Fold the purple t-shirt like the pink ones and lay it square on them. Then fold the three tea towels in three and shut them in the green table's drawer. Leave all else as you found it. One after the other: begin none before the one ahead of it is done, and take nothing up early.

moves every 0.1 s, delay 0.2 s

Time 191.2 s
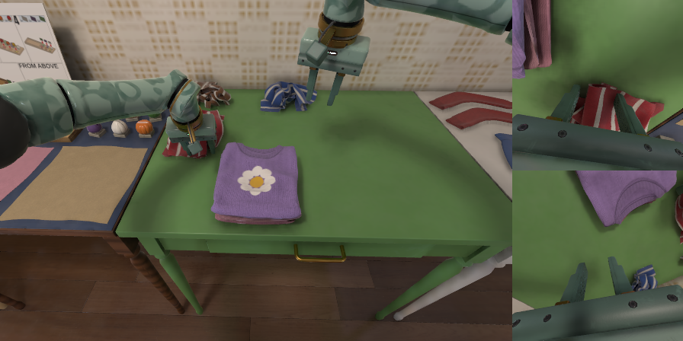C546 R534565365500598517406494534034e578514298 L460613375500596528400502492053e423538301 E500546

hold
L500502499499500499493
hold
L500502499500500500497
hold
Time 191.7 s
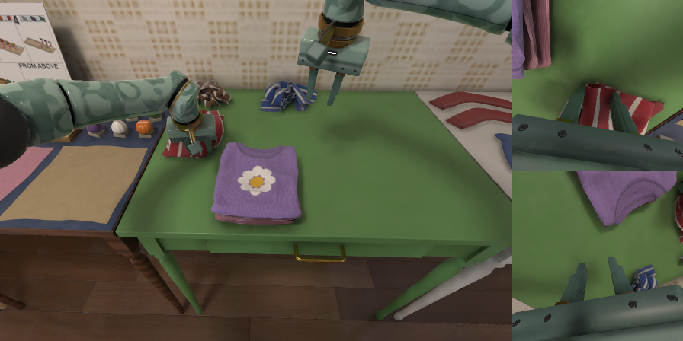C546 R534565365500598517406494534034e578514298 L460613375500596528400502492039e423538301 E500546

hold
hold
L500502499499500499494
hold
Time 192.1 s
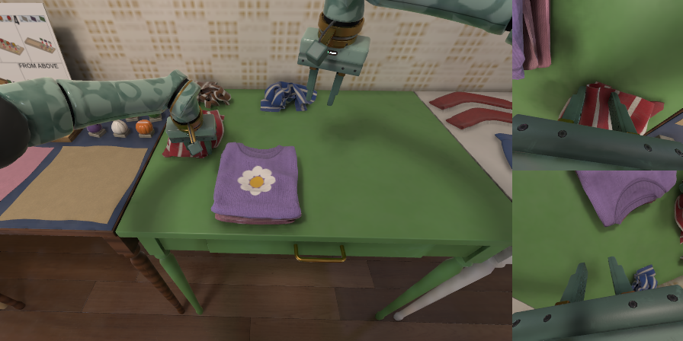C546 R534565365500598518406494534034e578514298 L460613375500596528400502492036e423538301 E500546

hold
hold
L500502500500500500492
hold
hold
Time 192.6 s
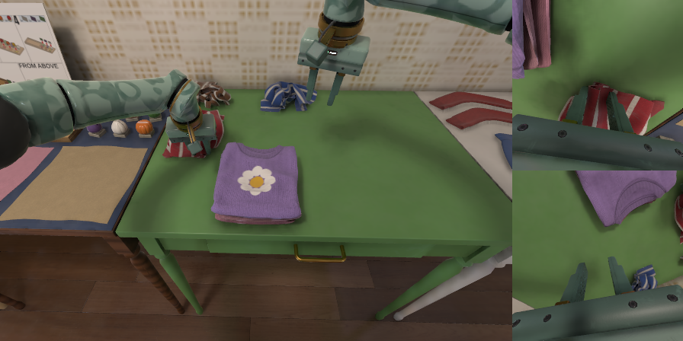C546 R534565365500598517406494534034e578514298 L460613375500596528400502492030e423538301 E500546

hold
L500501499500500500492
hold
hold
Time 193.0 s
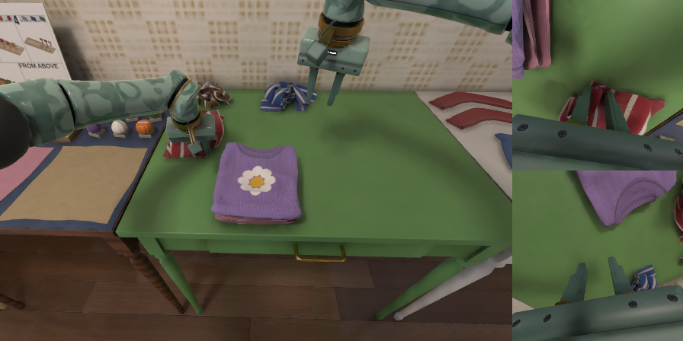C546 R534565365500598518406494534034e578514298 L460613375500596528400502492014e423538301 E500546

hold
L500501500500500499494
hold
L499502499
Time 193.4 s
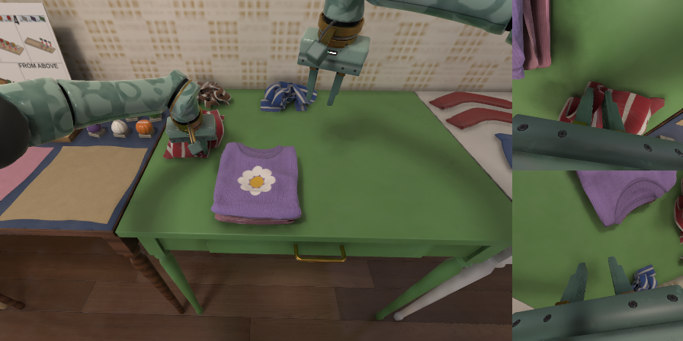C546 R534565365500598517406494534034e578514298 L460613375500596528400502492015e423538301 E500546

hold
hold
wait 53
L499495500
L498487500
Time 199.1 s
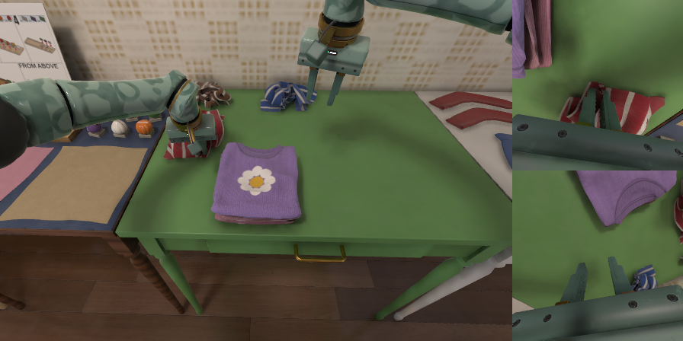C546 R534565365500598517406494534034e578514298 L460613375501596528400503492008e423538301 E500546

L498481500500500500495
L498478500
L498476501
L498476501
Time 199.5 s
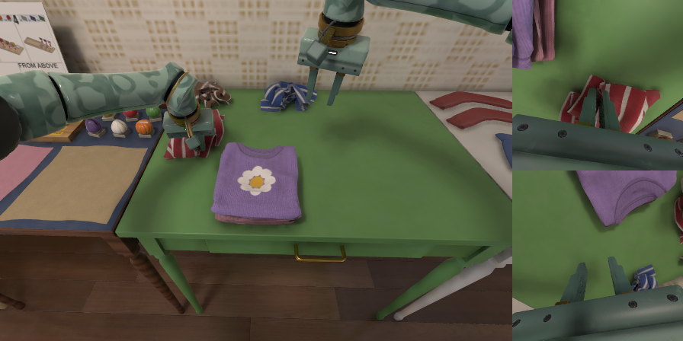C546 R534565365500598517406494534034e578513298 L460608375501596528400503492005e422535301 E500546

L497474502500499500500
L497471502501499500500
L496468503501498500500
L496464504502497499500
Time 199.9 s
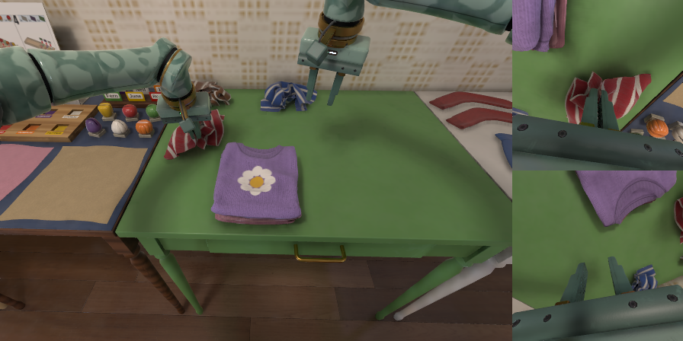C546 R534565365500598517406494534034e578514298 L459597376500596528400503492003e421529300 E500546

L496462504503497499500
L496461504504497499500
L496460504504496499500
L496459504504495498500
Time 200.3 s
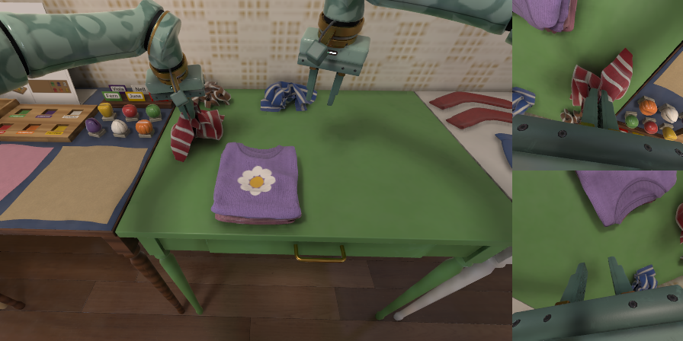C546 R534565365500598517406494534034e578514298 L457585378500595530401504489003e420522299 E500546

L497458504504495498500
L497457503505495498500
L498458502505496498500
L498460502504496498500
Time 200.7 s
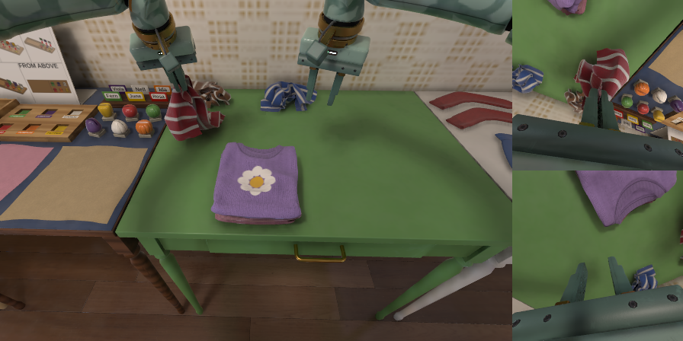C546 R534565365500598517406494534034e578514298 L455565380500593537402508482003e420514296 E500546

L498460502504495498500
L499460501505495498500
L499460500505496498500
L500459500505496498500
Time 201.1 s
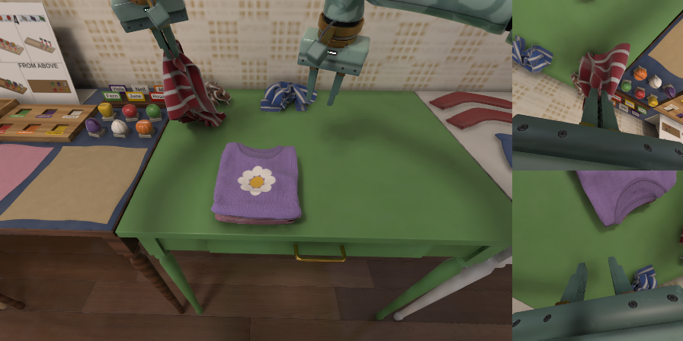C546 R534565365500598517406494534034e578514298 L454547382500590543404512476003e422506294 E500546

L500460500505495497500
L500460500506495497500
L500459500506495497500
L500458500506495497500
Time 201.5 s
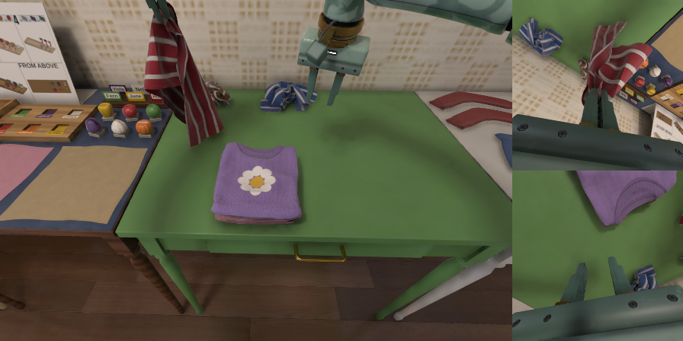C546 R534565365500598517406494534034e578514298 L454529382500587550406517471003e424499291 E500546

L500459500506495496500
L500460499506495496500
L499459499507495496500
L500461499507495496500
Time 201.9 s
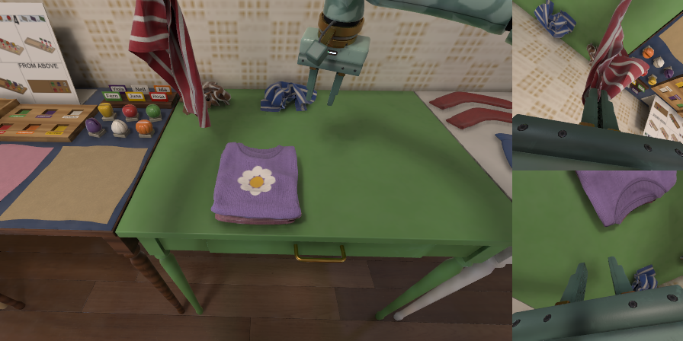C546 R534565365500598517406494534034e578514298 L454511383501582557410525465003e430494288 E500546

L501475499
L500491500
L499500501501499500500
hold
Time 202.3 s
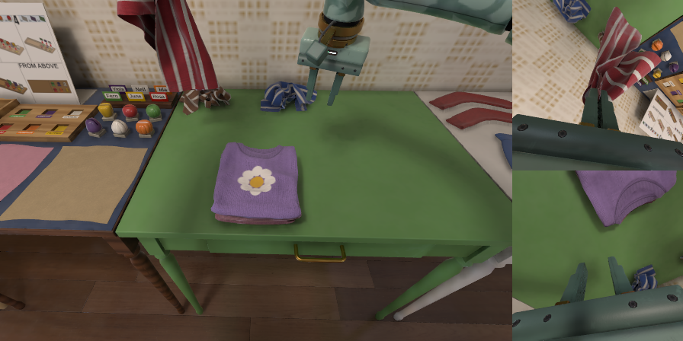C546 R534565365500598518406494534034e578514298 L454496382501577564413532462003e437490287 E500546

hold
L501498498
E500499
E507485
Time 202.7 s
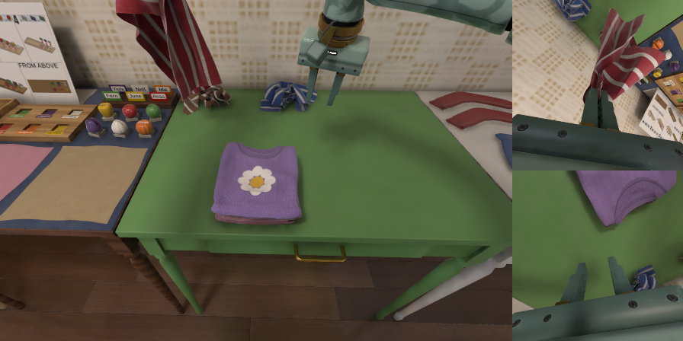C546 R534565365500598517406494534034e578514298 L454496383500576565413533462003e437490286 E500546

E518460
E528437
E530431
E522449
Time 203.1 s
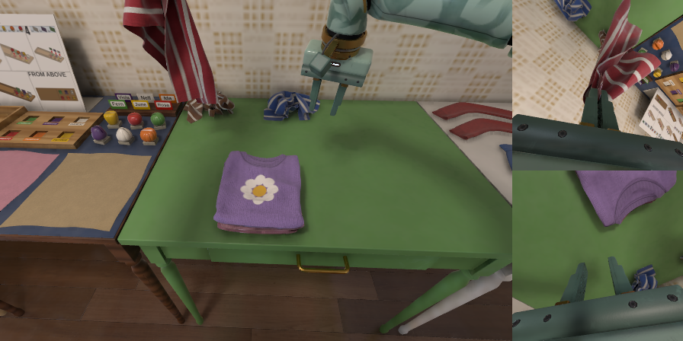C543 R537566363501598517407494536034e580515295 L458497383502576565412532464003e438491287 E502543

hold
hold
hold
hold
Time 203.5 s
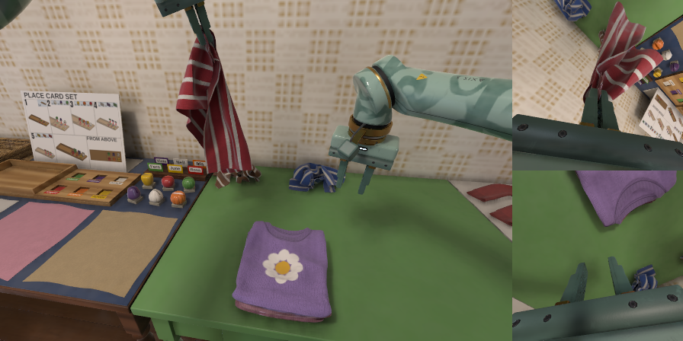C529 R551571357502598517411494546034e586520284 L474503384509576564409532474003e444497291 E508529

hold
hold
hold
hold
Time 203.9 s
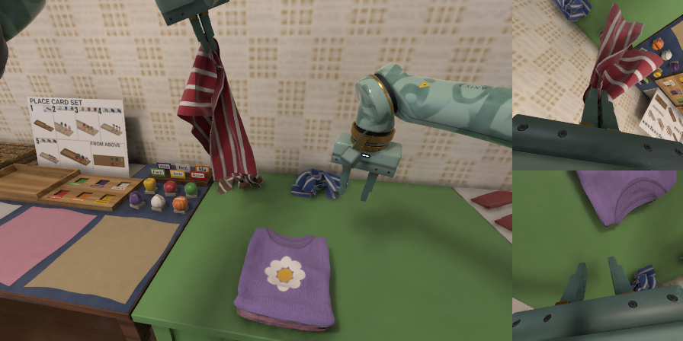C528 R552572356502598517411494546034e587521284 L475503384509576564409532474003e445497292 E508528

hold
hold
hold
hold
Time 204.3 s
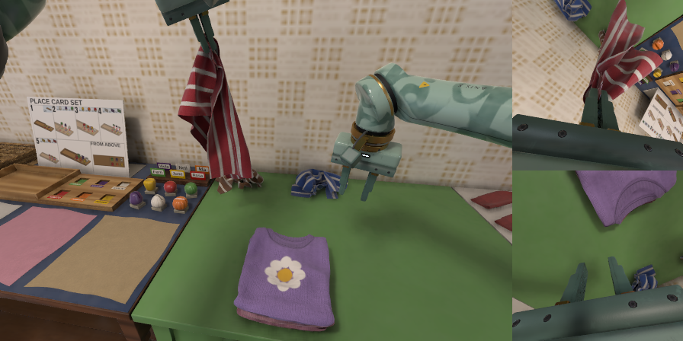C528 R552572356502598517411494546034e587521284 L475503384509576564409532474003e445497292 E508528

B500499500
B501494500
B502486500
B502477500
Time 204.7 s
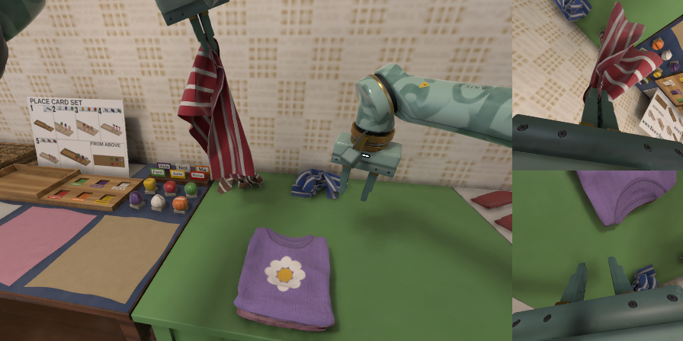C528 R552572356502598517411494546034e587521284 L475503384509576564409532474003e445497292 E508528

B503469500
L502499499 B504462500
B505456501
B506449501
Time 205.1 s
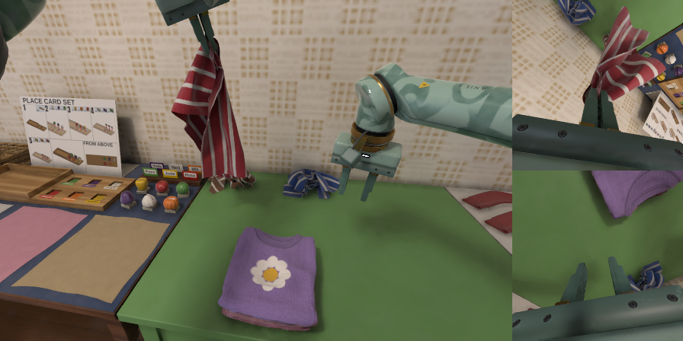C528 R552572356503598517411494546034e587521284 L475503384509576564409533474003e445497292 E508528

B507443500
B507440500
B507436500
B507433501
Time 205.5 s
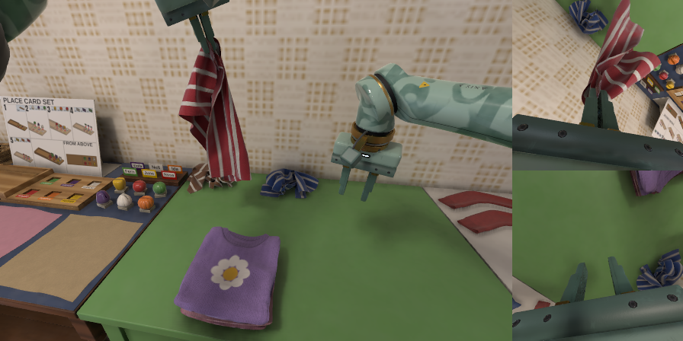C528 R552572356503598517411494546034e587521284 L475503385509576564409533474003e445497292 E508528

B508431501
B508430500
B508432500
B508433500
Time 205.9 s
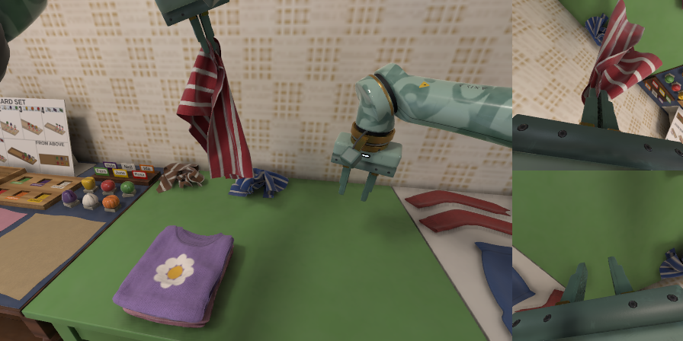C528 R552572356502598517411494546034e587521284 L475503385509576564409533474003e445497292 E508528

B507436501
B507438501
B506444500
B505449500
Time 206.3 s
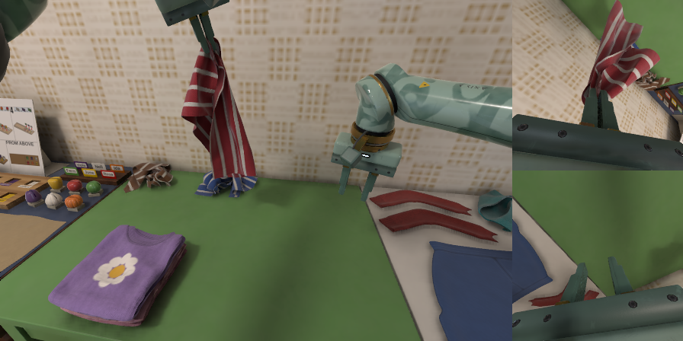C528 R552572356502598517411494546034e587521284 L475503385509576564409532474003e445497292 E508528

B505456500
B505463500
B503470500
B502478500
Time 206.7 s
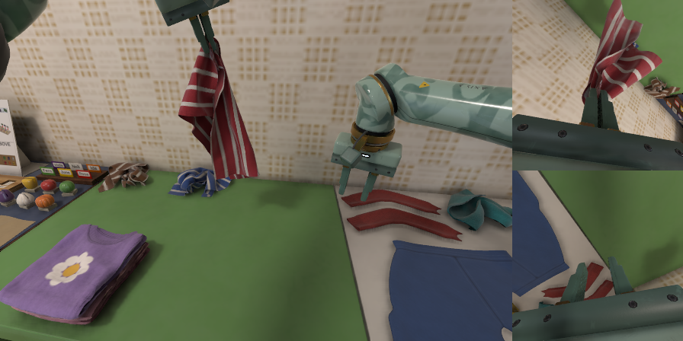C528 R552572356502598517411494546034e588521284 L475503385509576564409532474003e447497292 E508528

B502486500
B501494500
hold
hold
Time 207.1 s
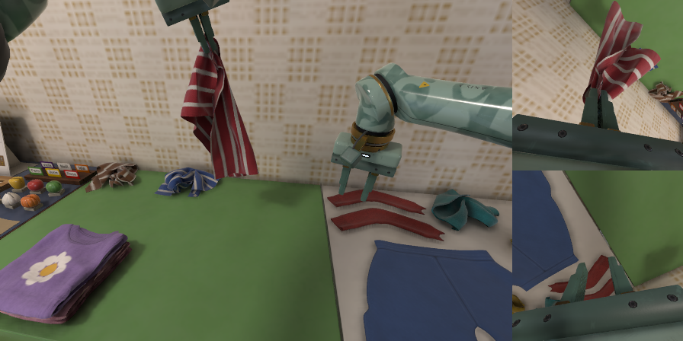C528 R552572356502598517411494546034e586521284 L475503385509576564409532474003e444497292 E508528

hold
hold
hold
hold
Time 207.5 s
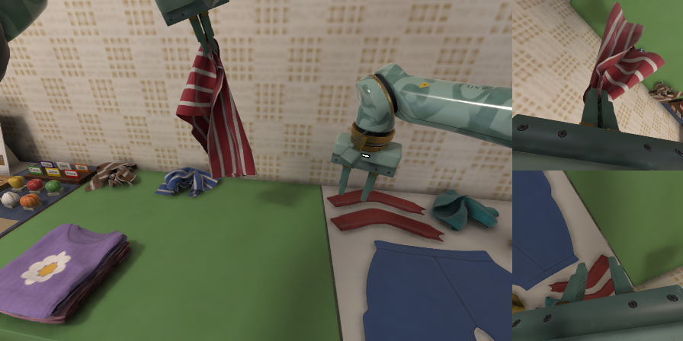C528 R552572356502598517411494546034e587521284 L475503385509576564409533474003e445497292 E508528

hold
hold
hold
hold
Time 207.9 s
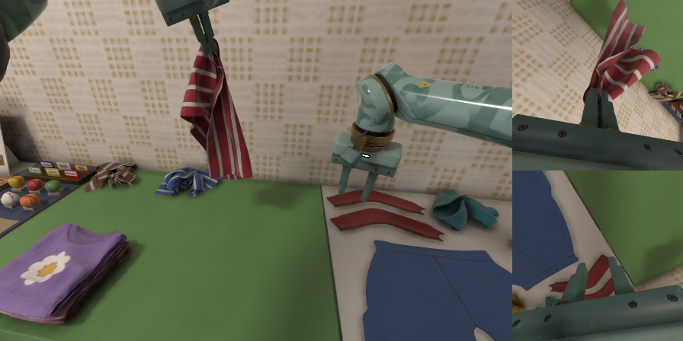C528 R552572356502598517411494546034e587521284 L475503385509576564409532474003e445497292 E508528

E503511
E509534
E514557
E516566
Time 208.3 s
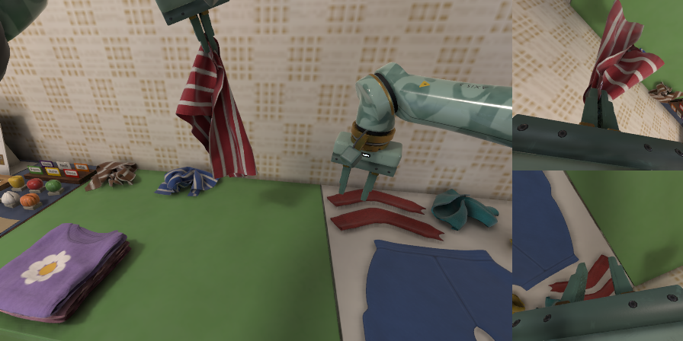C529 R552571356502598517412494546034e587520284 L475503385509576564409532474003e445497292 E508529

E512552
hold
hold
hold
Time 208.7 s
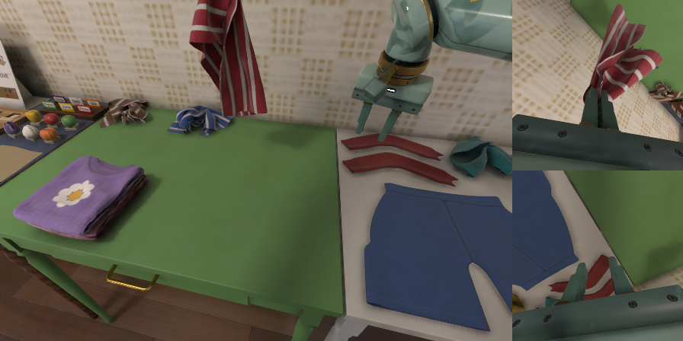C543 R560566355503598517415494552034e590515280 L485497388513576563408532480003e449491297 E511543

hold
hold
hold
hold
